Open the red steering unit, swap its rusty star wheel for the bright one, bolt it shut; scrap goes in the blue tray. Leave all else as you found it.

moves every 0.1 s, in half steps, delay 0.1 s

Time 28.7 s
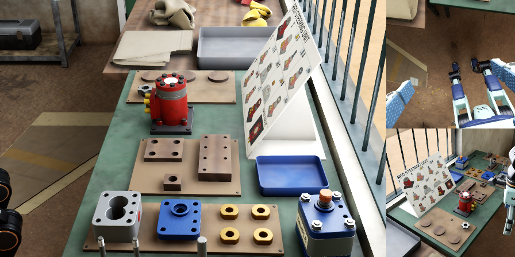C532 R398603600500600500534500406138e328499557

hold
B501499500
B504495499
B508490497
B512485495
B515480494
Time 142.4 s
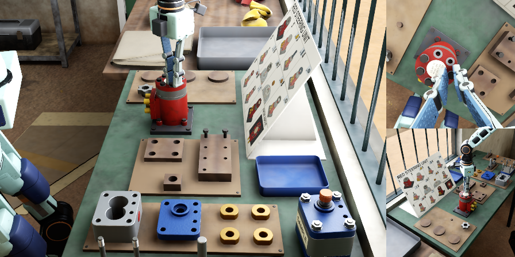C532 R485640533500600500573500432012e422511512

R503498497500550500510
R504498496500600500507
R503500494500620500500
R501502493500622500500
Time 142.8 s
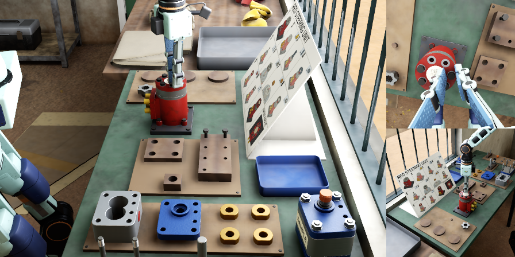C532 R485640532500600500523500403019e421511515

R498502493500618500500
R497500494500616500500
R497500494499618501500
R496500496499620501500
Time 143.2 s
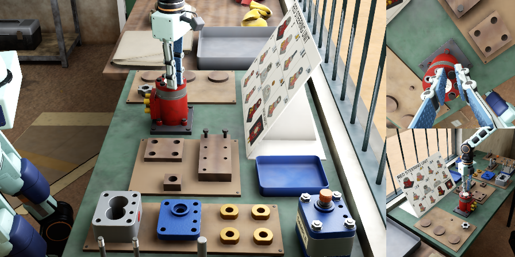C532 R485640531500600500439500421019e419512521

R494502497500618500500
R493500496500602500489
R499500499500518500500
R504500501500430500500
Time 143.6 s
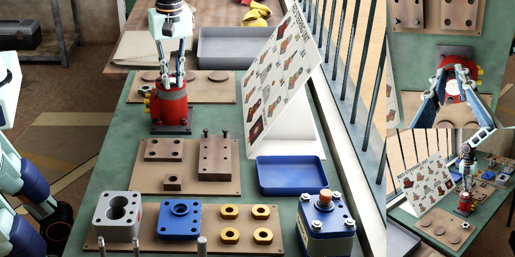C532 R484640530500600500405500469014e418512525

R506500503500388500500
R507500504500380500500
R506500505501382499495
R504500507501380499500
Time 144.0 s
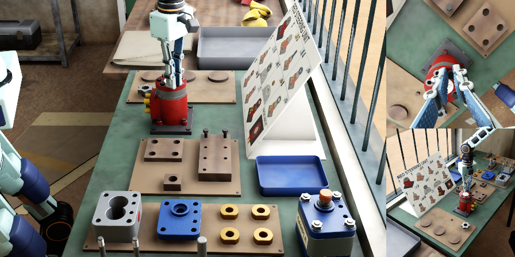C532 R485640531500600500472500404012e420512519

R504500507501380499500
R502500507501380499500
R500500506501382499500
R500500506501388499500
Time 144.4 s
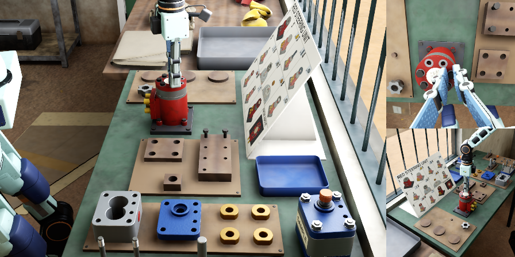C532 R485640532500600500550500413012e421511513

R502500504500434500500
R501500501500486500510
R504500498501546499507
R506500497501594499500
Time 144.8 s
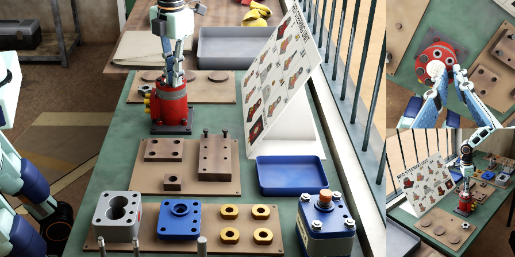C532 R485640533500600500562500422019e422511512

R503500494501616501500
R500500494501620501500
R498500493500618500500
R497500494499618501500
